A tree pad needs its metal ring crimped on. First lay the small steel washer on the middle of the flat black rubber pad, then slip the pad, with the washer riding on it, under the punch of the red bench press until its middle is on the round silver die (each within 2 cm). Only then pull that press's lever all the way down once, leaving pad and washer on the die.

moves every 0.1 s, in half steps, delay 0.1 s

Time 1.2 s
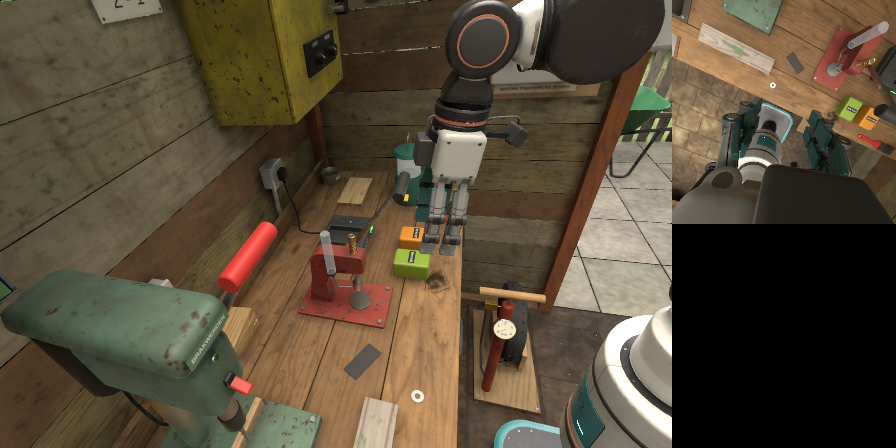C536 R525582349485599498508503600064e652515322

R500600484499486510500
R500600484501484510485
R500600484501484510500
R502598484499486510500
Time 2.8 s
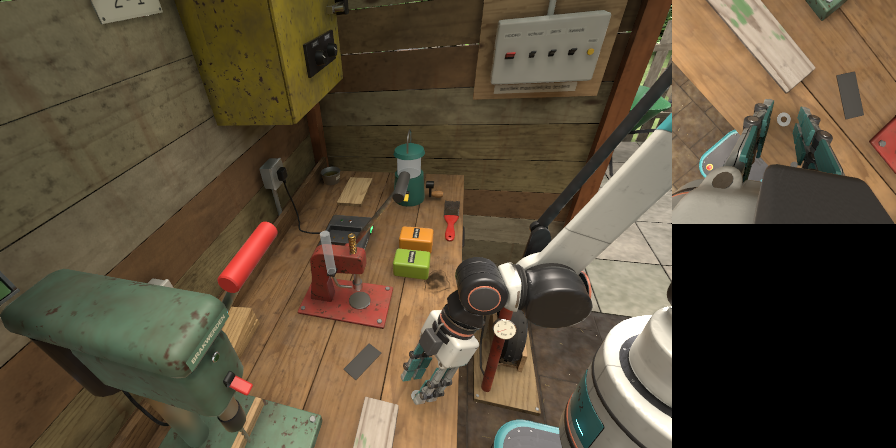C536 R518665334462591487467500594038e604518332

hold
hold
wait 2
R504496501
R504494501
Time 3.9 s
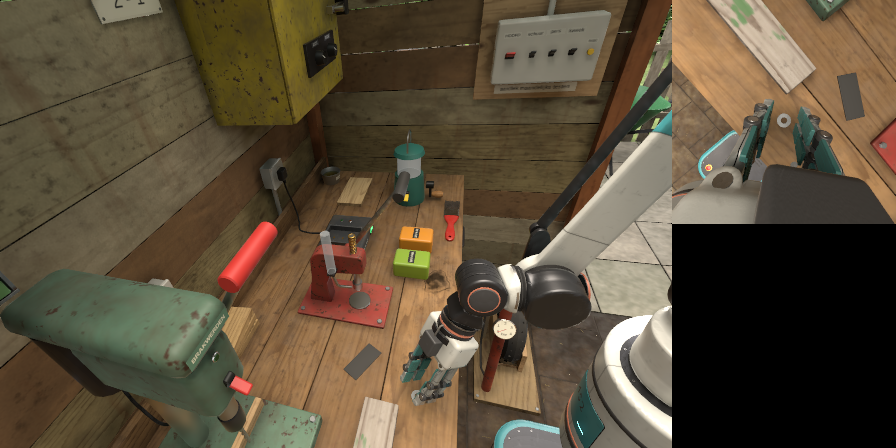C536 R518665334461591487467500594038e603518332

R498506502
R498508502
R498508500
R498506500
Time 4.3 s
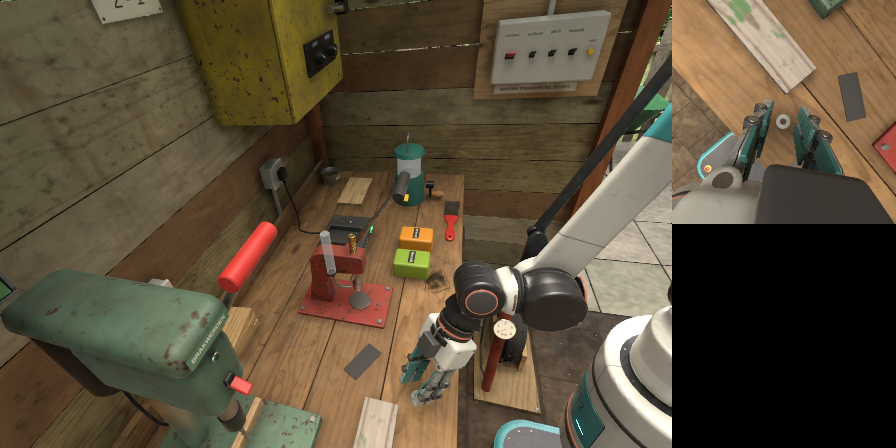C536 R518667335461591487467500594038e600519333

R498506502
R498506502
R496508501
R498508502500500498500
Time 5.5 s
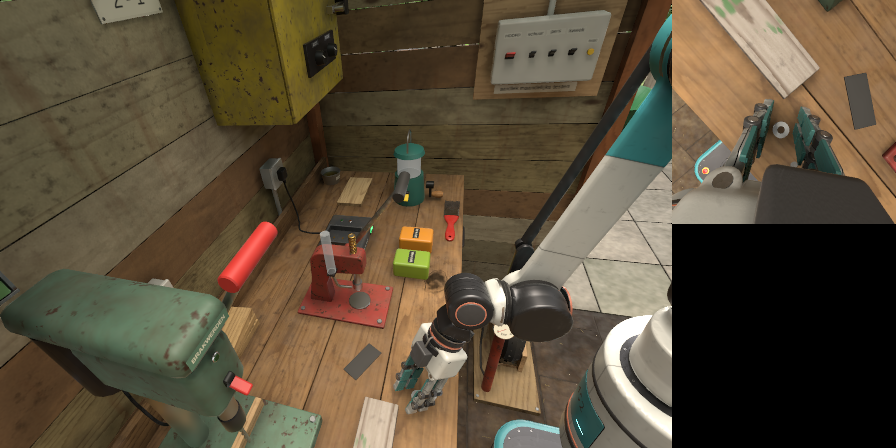C536 R515674334462592487467500594038e590523334

hold
hold
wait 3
R502498502500500500490
R502498502500500500490
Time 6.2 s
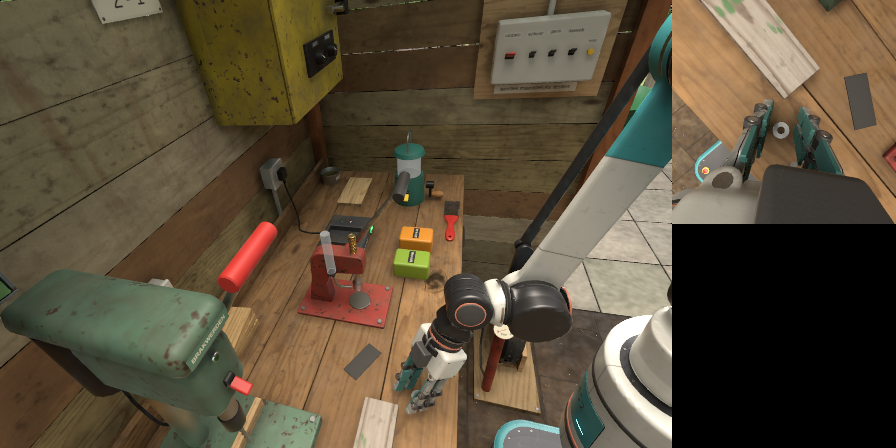C536 R515674334462592487467500594038e590523334

R502498502500500502462
hold
R502496500
R501488504500496500500
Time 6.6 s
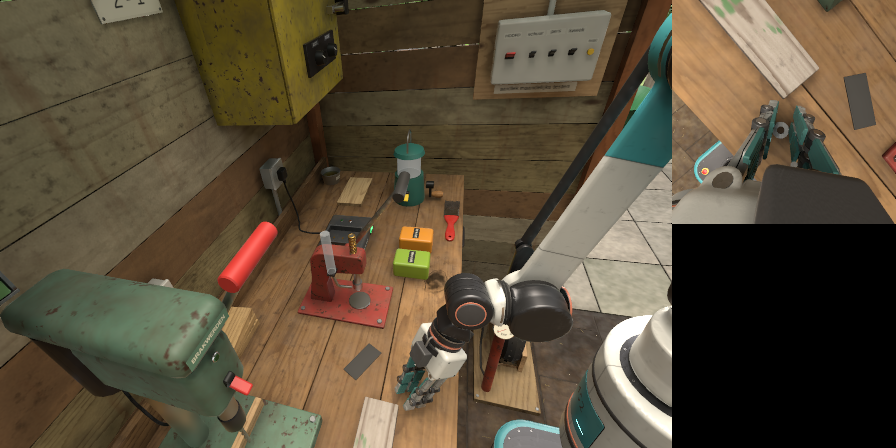C536 R515674334462591487467500594024e590523334

R501476510500492500500
R488466527500482500500
R469464544500474500500
R449470559498468502500
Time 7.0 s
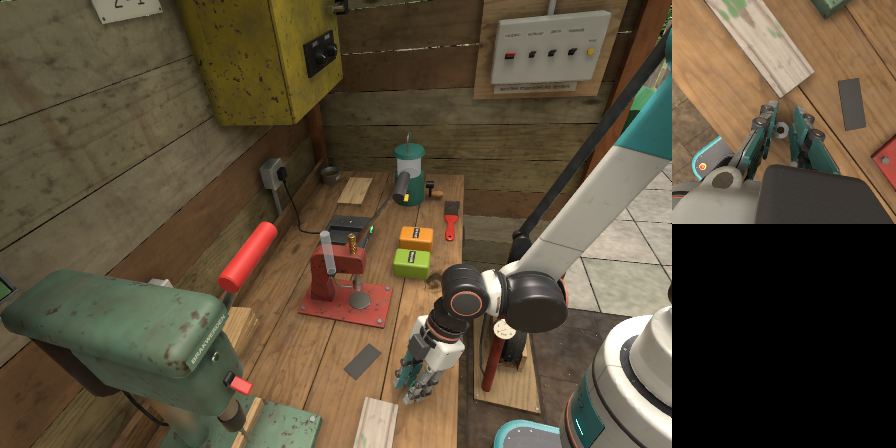C536 R513669337463592484460500592024e594521335

R438480568500466502500
R436490568500466502500
R438496564500468502500
R457498546502478502500
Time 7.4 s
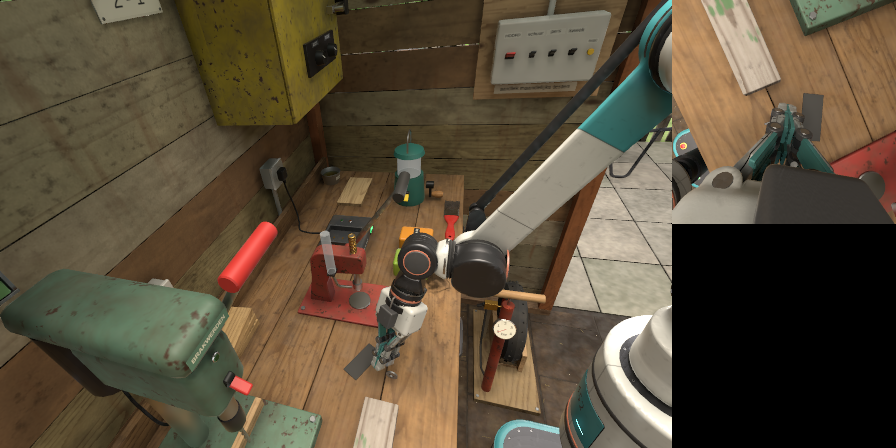C536 R500665351468591474438501579000e590524342

R483498520
hold
R504496499500500500510
R507500495498498502508
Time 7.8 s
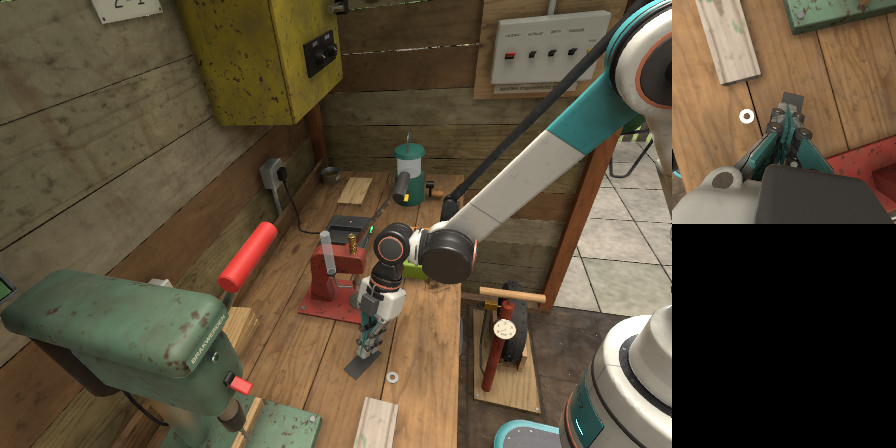C536 R495665357470591472431500572000e586527345

R516502490495496505519
R527504482491494509500
R536506475488492510526
R538506471488490512500
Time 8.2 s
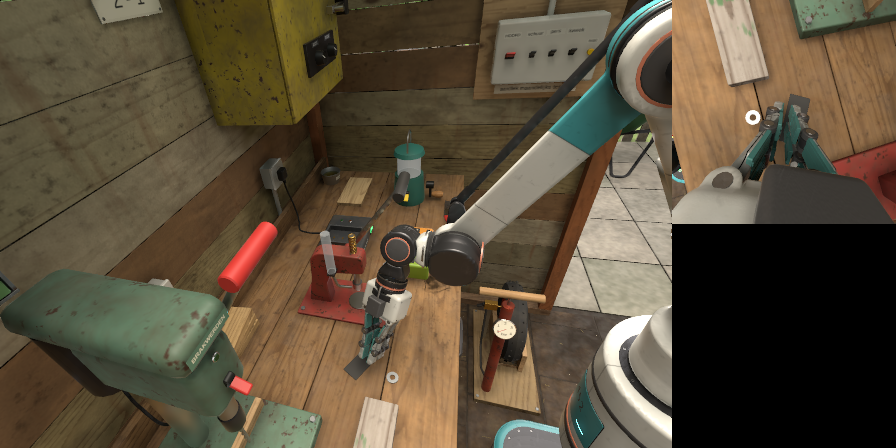C536 R498666354468589467428500570018e586527346

R538506471488490512507
R534506477489492508500
R525504483491494507500
R516500490495494503500
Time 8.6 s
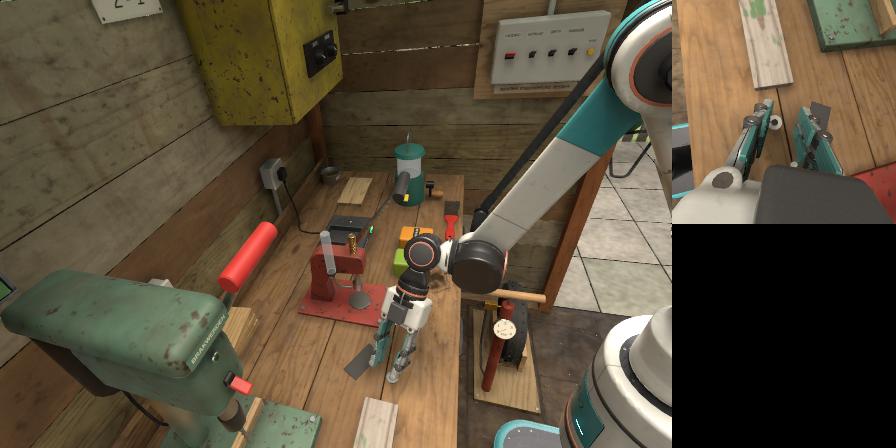C536 R505668348463583457424500565038e586527348

R509498495
R502498498498500500500
hold
R502498500500500500500
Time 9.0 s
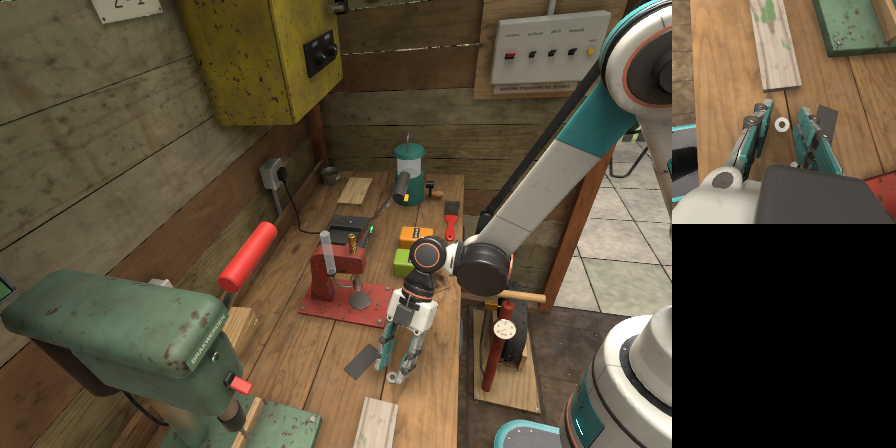C536 R507668347463581454423500563038e586528349

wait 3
R502498500
R500502500
R498506498
R496506497
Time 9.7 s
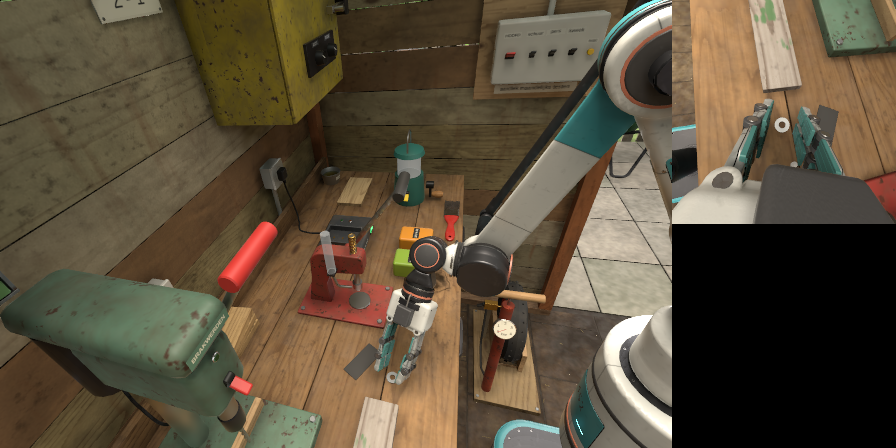C536 R507669347463581454423500563038e585528349

R496506497
R499506496
R499506496
R498506498
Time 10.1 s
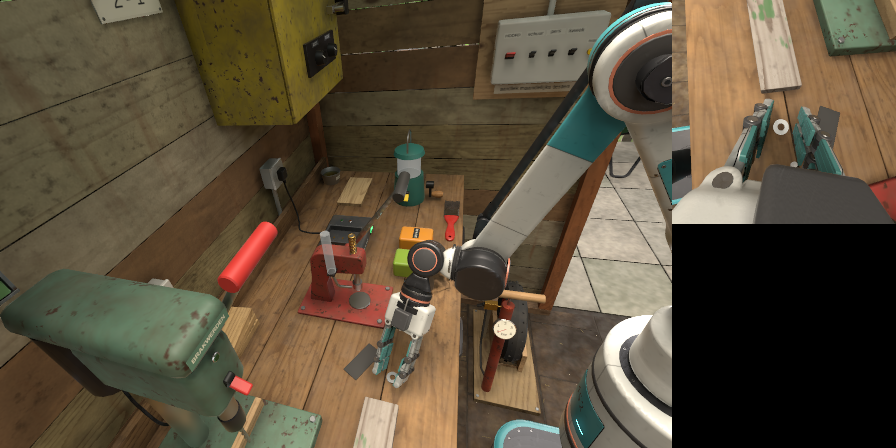C536 R506671346463581454423500563038e583530350

R496506497
R497506495
R499506496
R502508498
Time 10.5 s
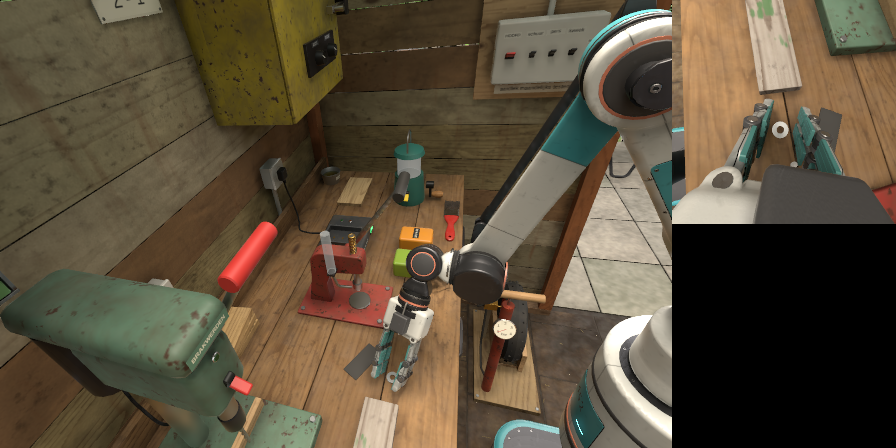C536 R505673345463581454423500563038e581531350

R502498500
hold
hold
hold
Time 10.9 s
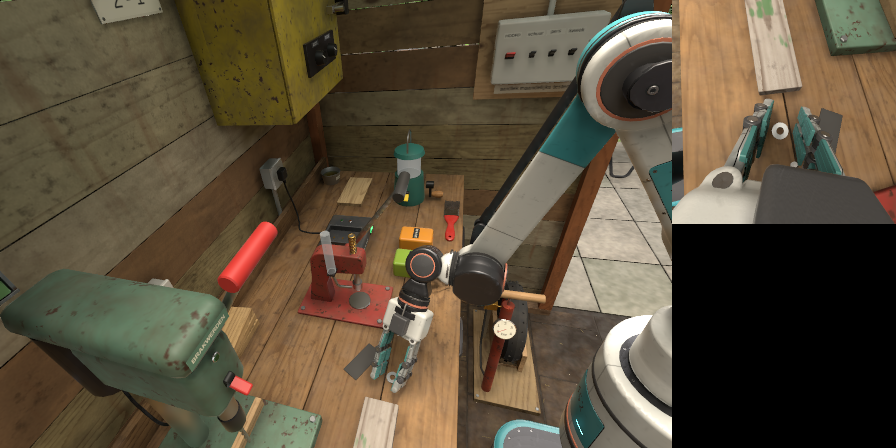C536 R505673345463581454423500563038e581531350

hold
hold
R504498501500500500490
R504498501500500500490
R504498501500500500462
R502498500
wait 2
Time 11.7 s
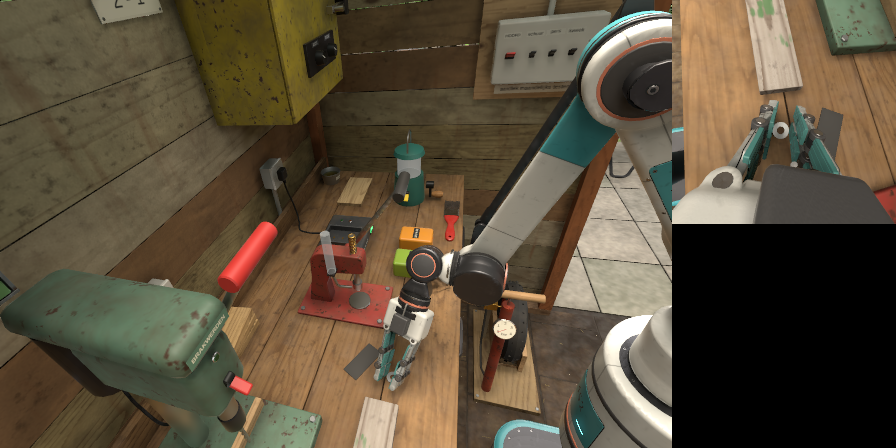C536 R505673345463581454423500563025e581531350

R502496500
R499488506500502500500
R496478512
R484470526500504500500
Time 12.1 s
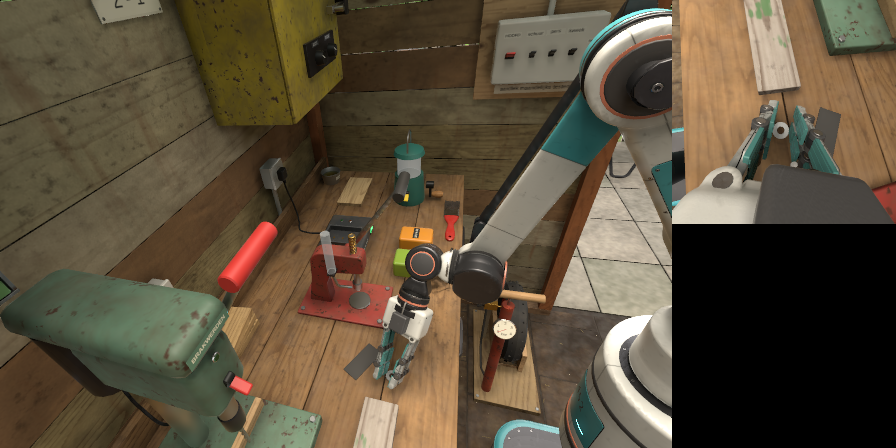C536 R504672346463581455423500564025e582531350

R470466542500508502500
R461472549500508502500
R460482551500508500500
R468490540500506500500
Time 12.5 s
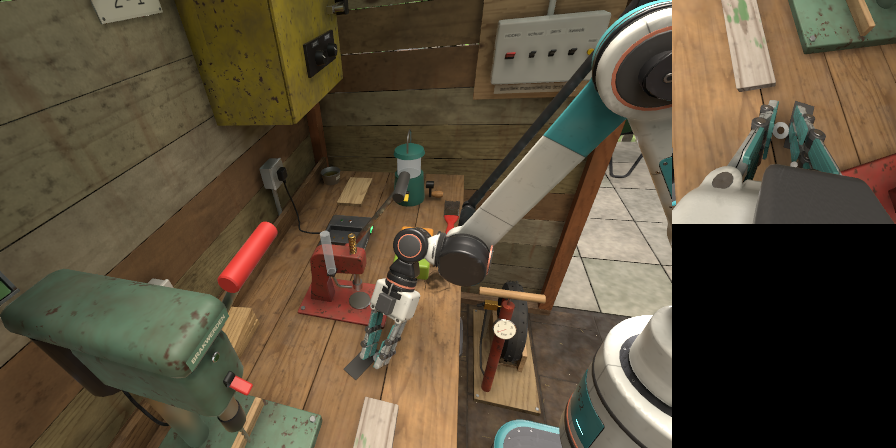C536 R497666355461581456426500567025e585529351

R480496525
R492498511502502502500
hold
R502496500
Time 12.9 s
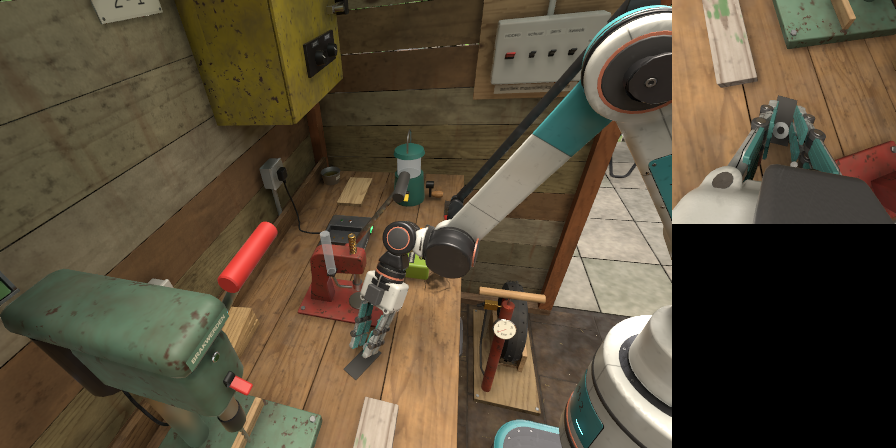C536 R493665360459581458428500569025e583530353

hold
hold
R495508495500504500500
R485518490498508500500
R482524485
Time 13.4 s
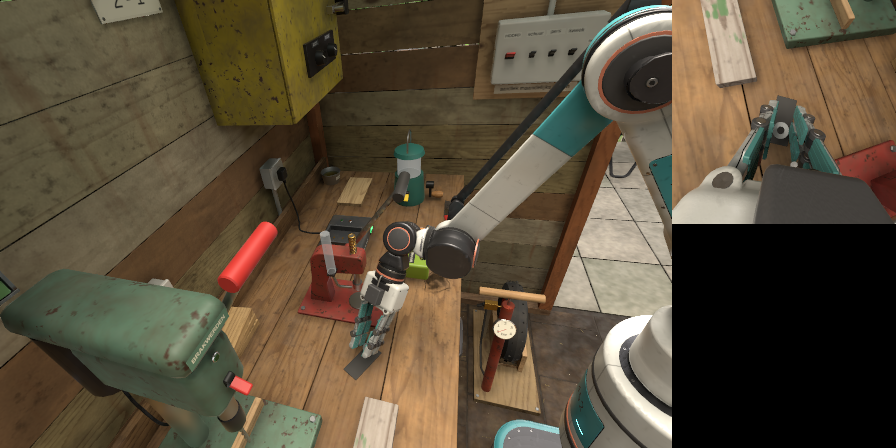C536 R493666360459581458429500570025e583531353

R484524484500504500500
R490518488
R495510493500500500531
R498502498500500500500
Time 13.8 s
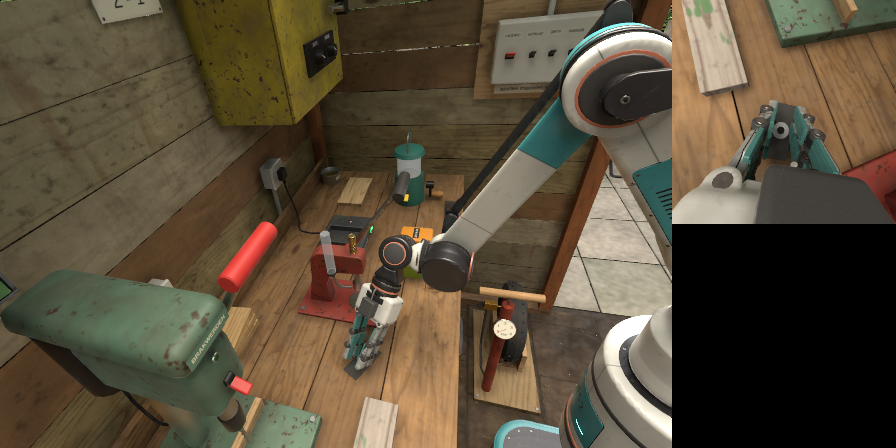C536 R489672357457581459431500573025e577534353

hold
hold
R502498498
hold
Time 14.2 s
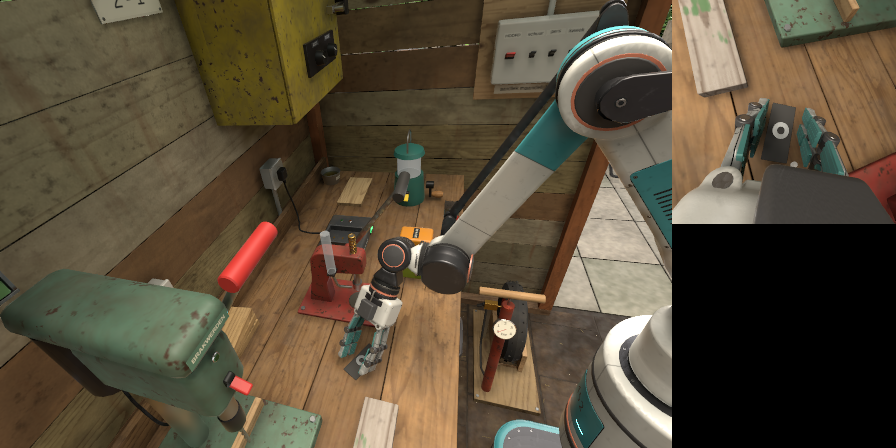C536 R488672356458581459431500573056e577535353

hold
hold
R511496510497500504500
R522496519495500507500
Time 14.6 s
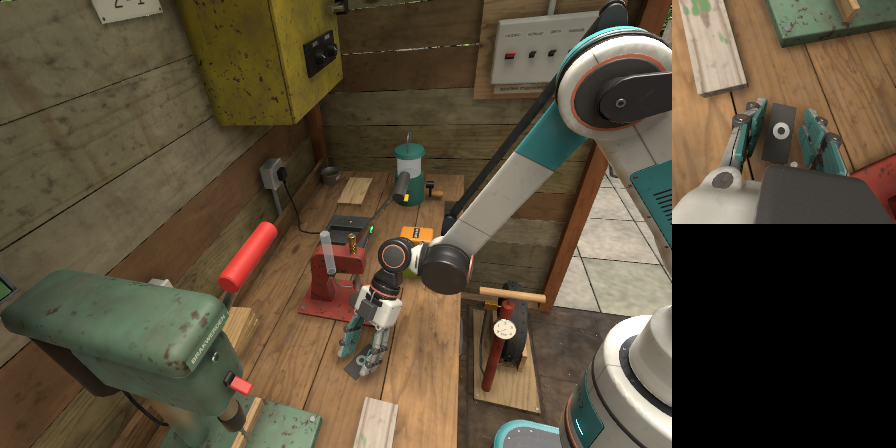C536 R489672356457581459431500573056e577535353

R529496526493500507500
R531496525493500507500
R525500522493500507500
R520504515495498505500
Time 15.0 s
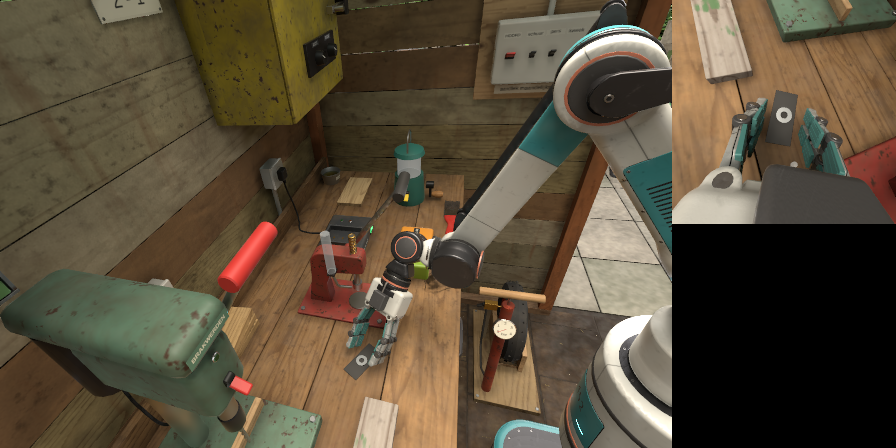C536 R494672362453576455431500573056e578535358

R511502508
R504500503500500502500
hold
R502498500500500500479
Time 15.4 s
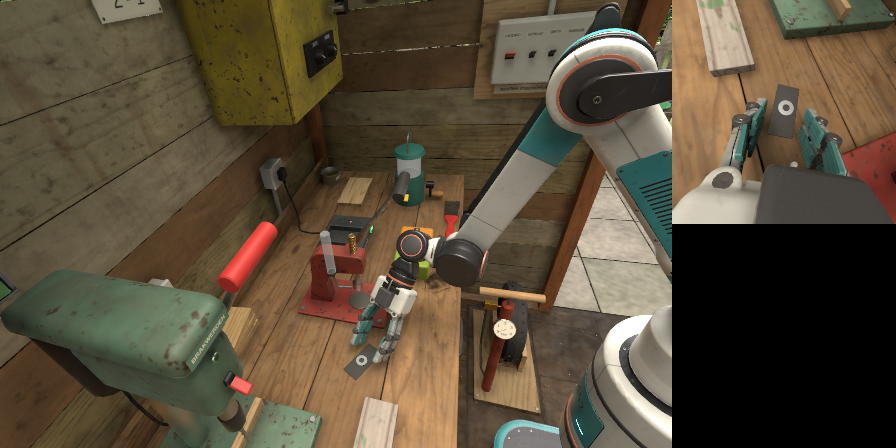C536 R496673363451574454431500572056e578536361

hold
hold
hold
hold
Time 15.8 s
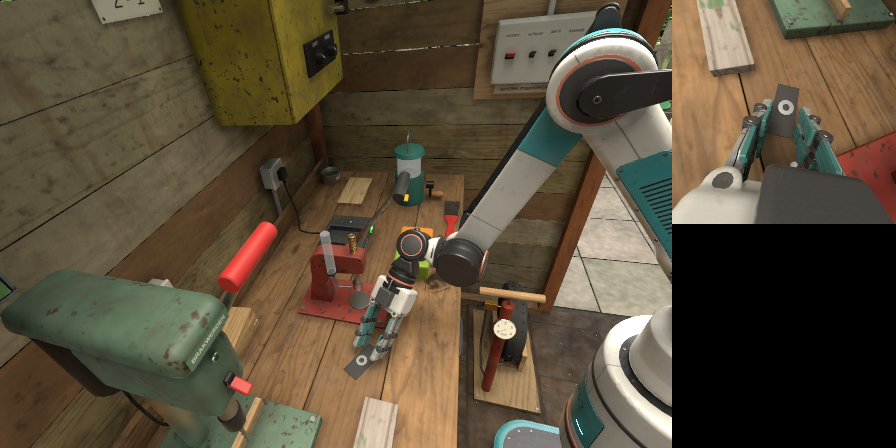C536 R496673363451574454431500572039e578536361

hold
R500496498500500500493
R500490500500500500504
R504482501
R506472503
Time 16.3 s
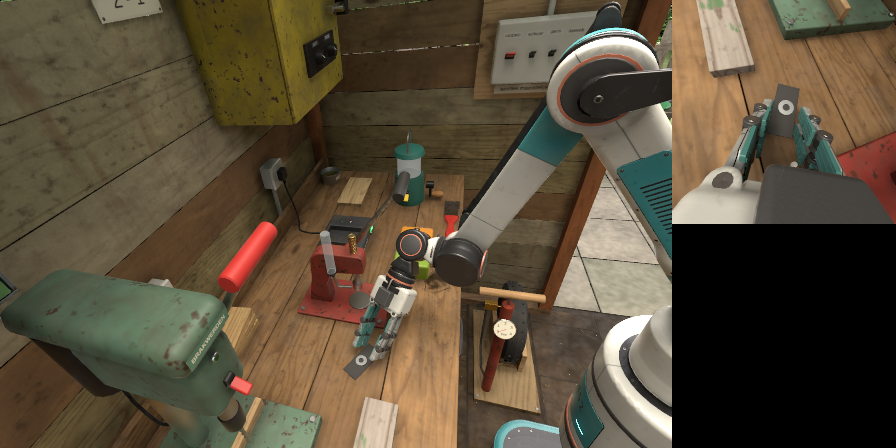C536 R496672363452574454431500572039e579536360

R506466503
R504472501
R502480500
R502488500
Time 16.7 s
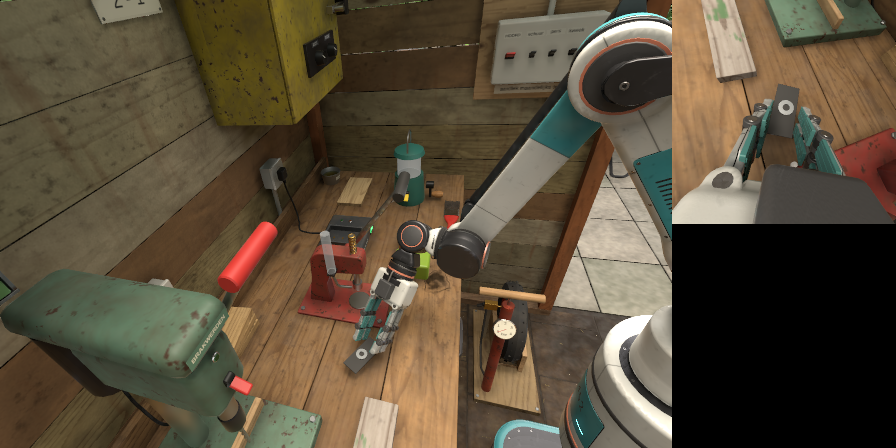C536 R497667364452574454431500572039e583532358

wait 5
R502498498
hold
hold
hold
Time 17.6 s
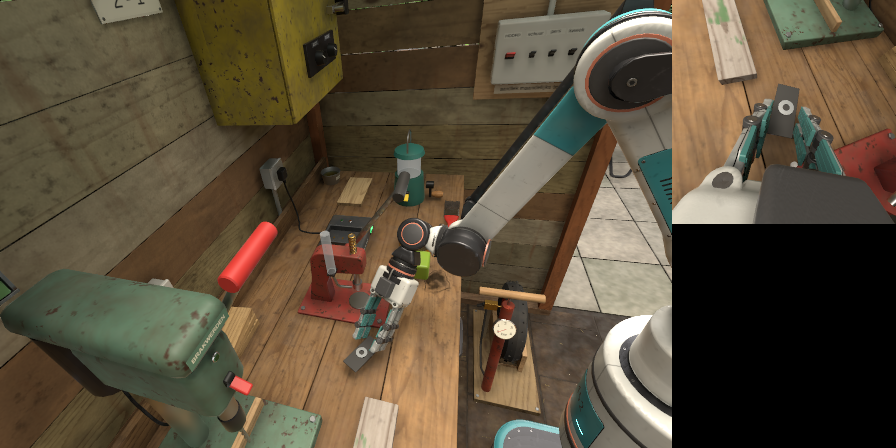C536 R497666364451574454431500572039e584531358

R511494508500502500500
R522492517
R533490537500504500500
R537490556500508500500
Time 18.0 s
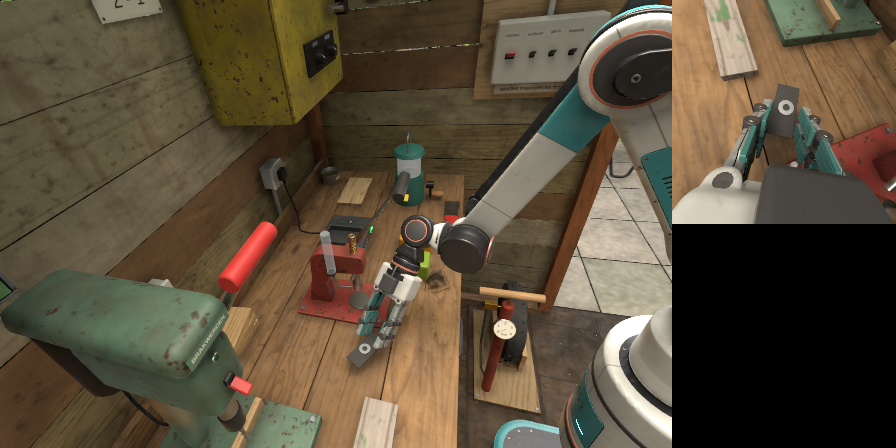C536 R500665366451574454432500573039e585531358

R537492570500512500500
R535496580500514500500
R531498583500516500500
R526500585502520500500
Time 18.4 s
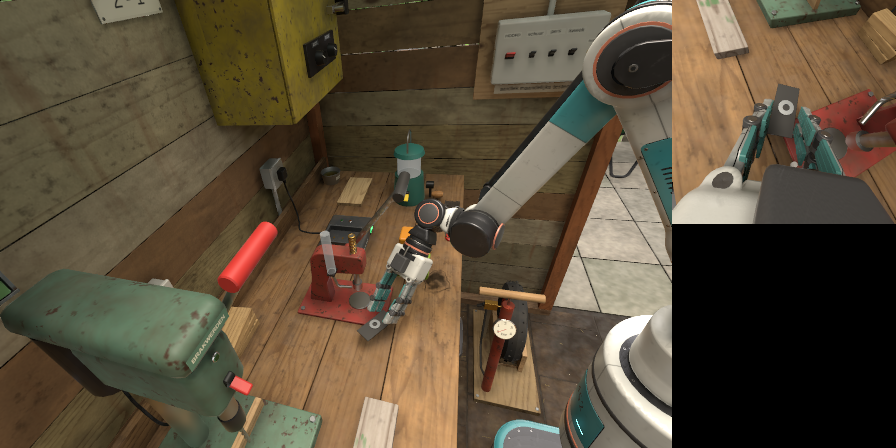C536 R507664383447574459439500579039e591530363

R520502586502524498500
R514502585500526498500
R498504572500524500500
R482504554502522500500
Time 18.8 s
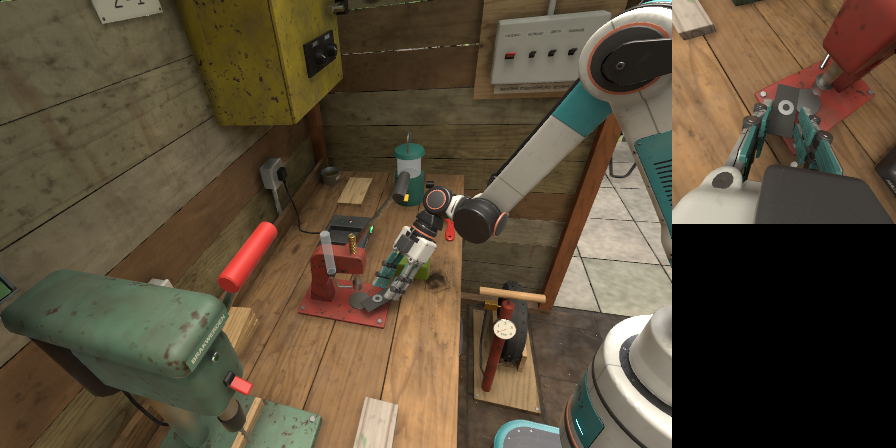C536 R511665401441574469454501589039e594531369

R467504522502514500500
R457502490
R458504480
R466506481
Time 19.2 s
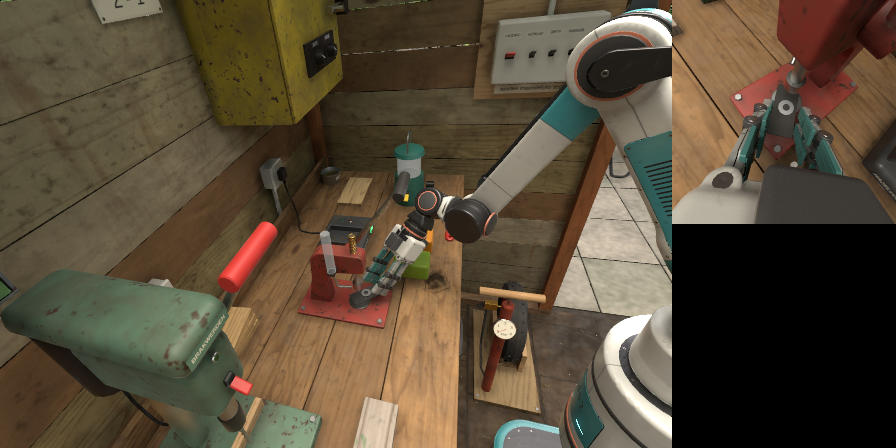C536 R503666405438574474461500592039e591533371

R481510489
R495512495500500500517
hold
hold
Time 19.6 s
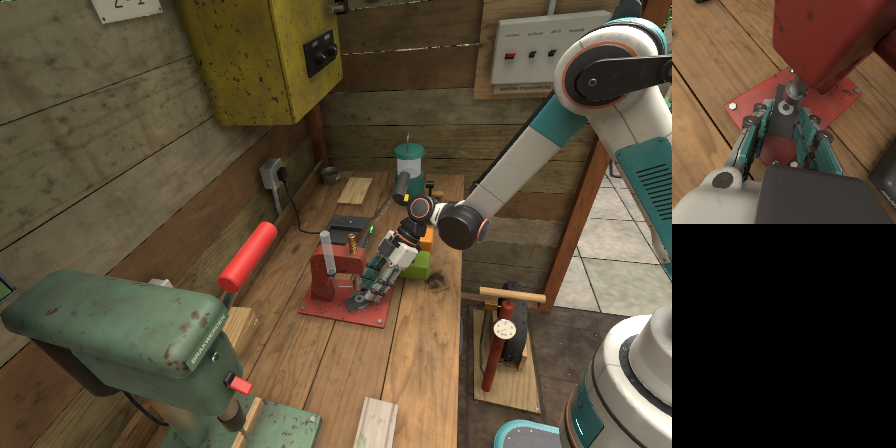C536 R499669403438574474461500592045e588536371

hold
hold
hold
R518492505
R536486513
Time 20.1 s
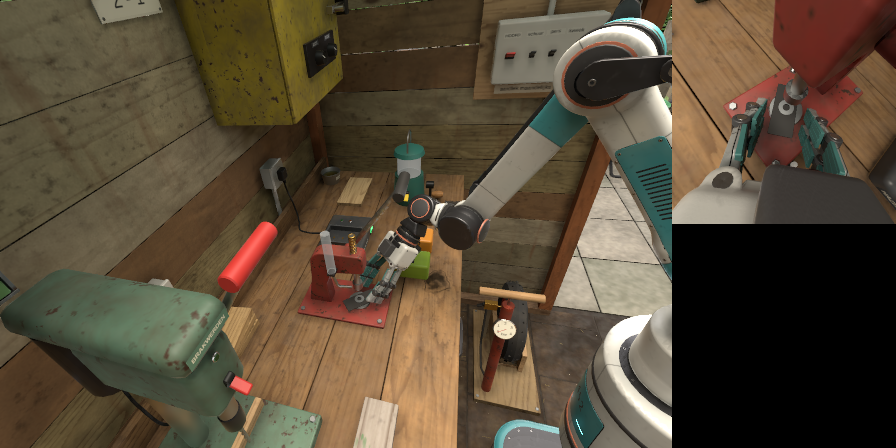C536 R500669403439574474461500592056e588536371

R554474518504498501500
R560464519510496501500
R559446508520490503500
R555430498528486502500
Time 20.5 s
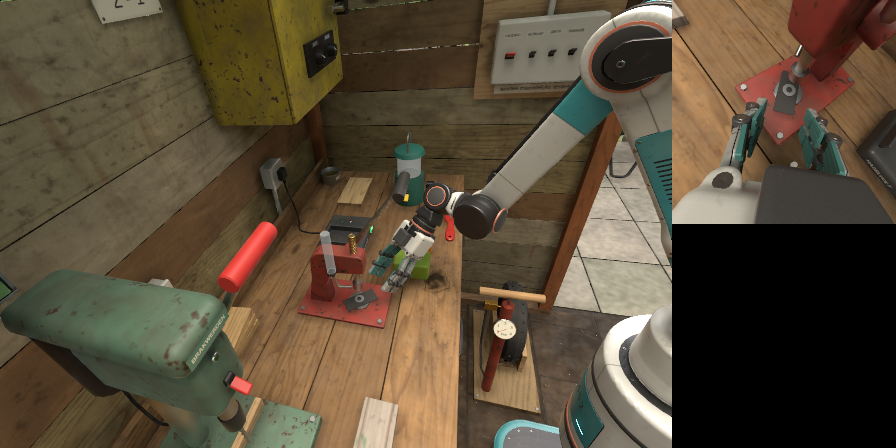C536 R511663407438575477459495591056e595531370

R552420491532484503500
R550416489534484503500
R550414489534484503500
R548412489534484503500
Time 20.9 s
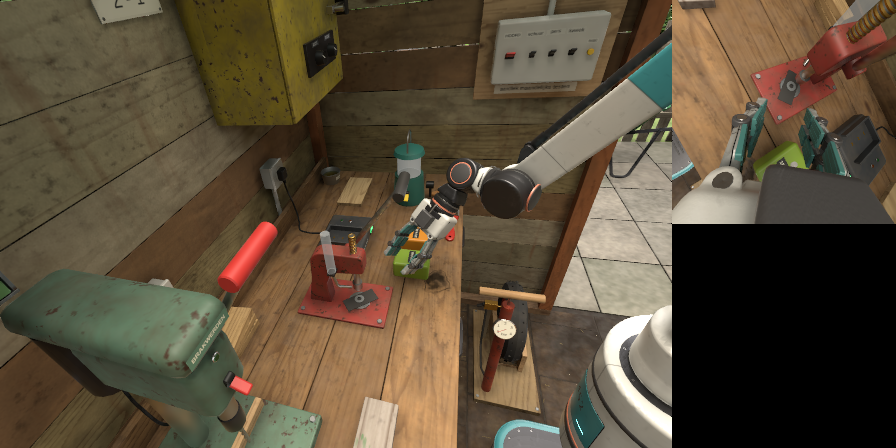C536 R523645406439579488448473581056e611519353

R548408491534484505500
R550406491532484505497
R549402493532484505497
R545400496532484505500
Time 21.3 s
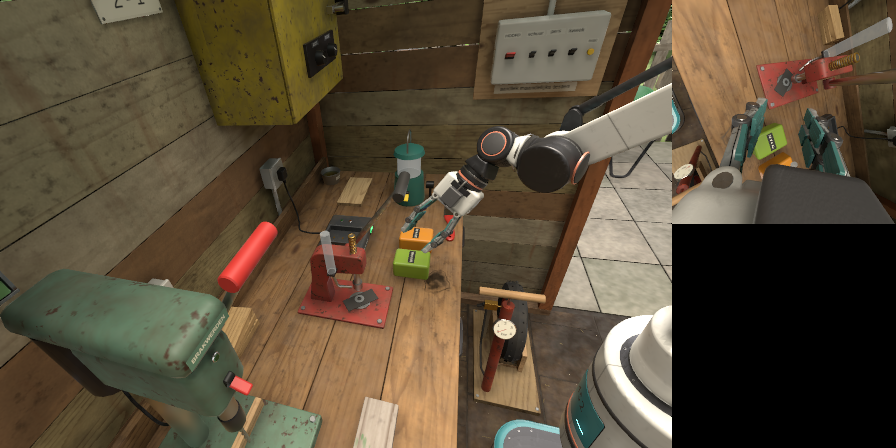C536 R534625404439579499440454565056e631513330

R541398498532484505500
R536398501532486505500
R526394504532486505500
R509392507530486504500
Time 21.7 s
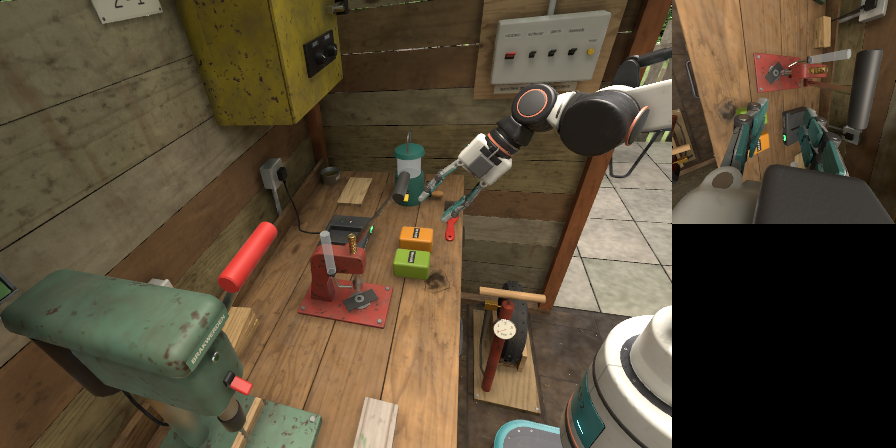C536 R542603404436576510435439545053e647516308

R476404511528486504500
R448422511526488504500
R442450508520490503500
R453474503514494504500
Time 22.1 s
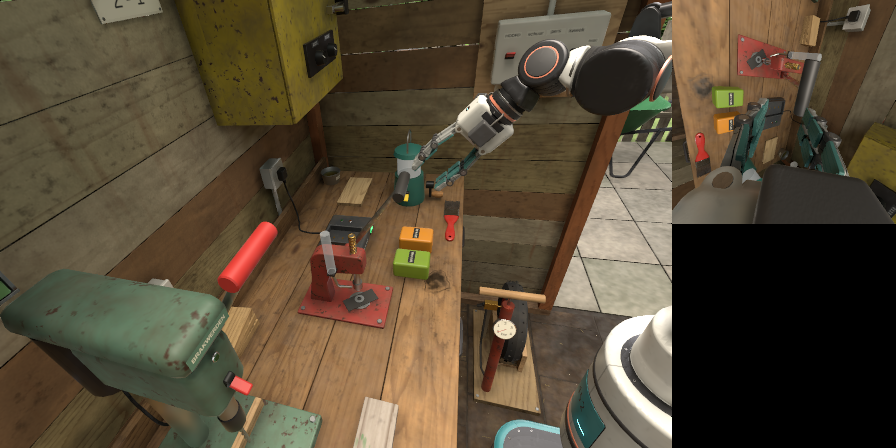C536 R536585406434573519432431525053e653518302

R474488500
R494494497502498502500
R502496498
hold
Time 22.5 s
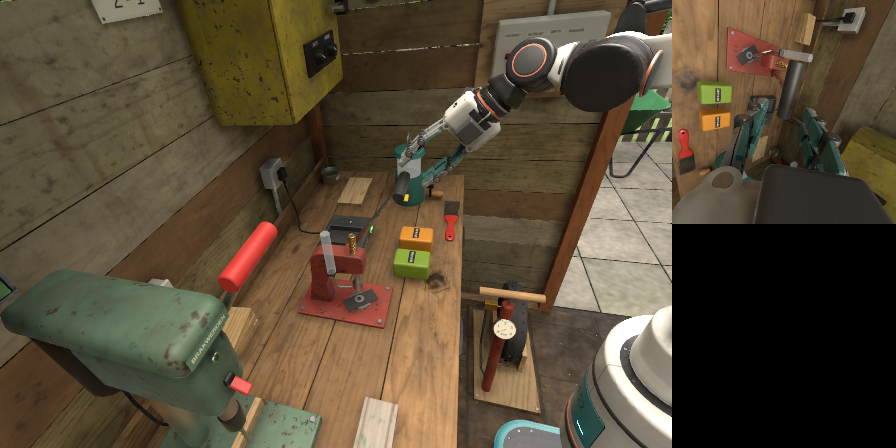C536 R531583406433571520432430521053e653517305

R500500502500500500492
R492508503
R483518506500500502481
R477526509
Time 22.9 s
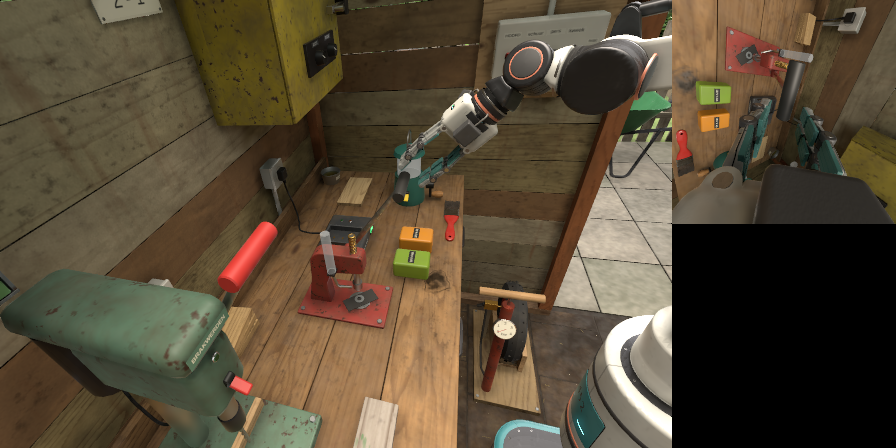C536 R529585406433571520432430521042e652517306

R476528511502502500491
R485526506
R498524500500500502500
R521528493501500504500
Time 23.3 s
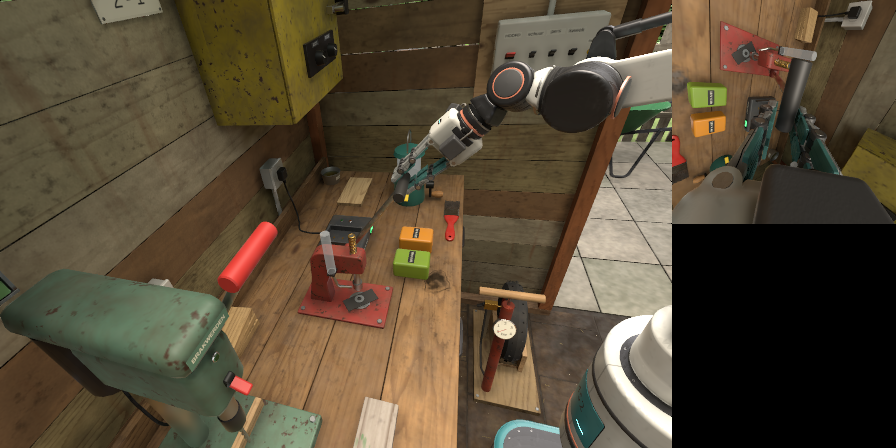C536 R525591408432570521433429521026e649516311

R542538488503500507500
R557554484503500507500
R561568482503500507500
R557576484503500508500
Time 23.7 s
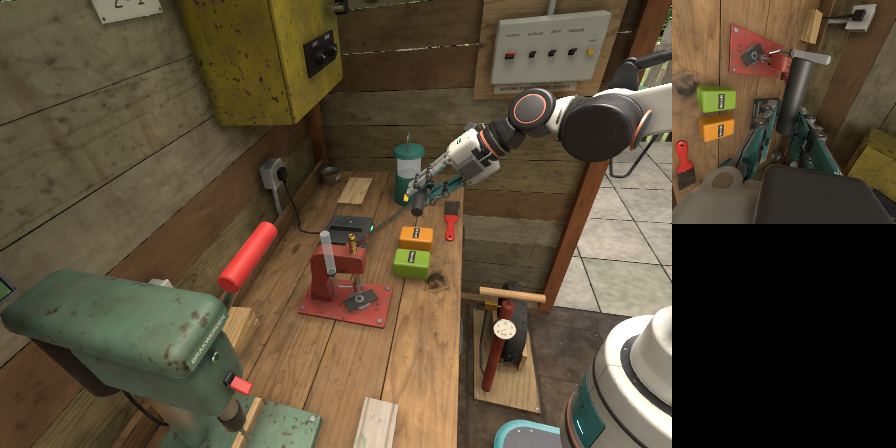C536 R534601405429566523437425519027e650516307

R551580485503500508500
R542584488501500506500
R536582491501500506500
R525572493501500504500
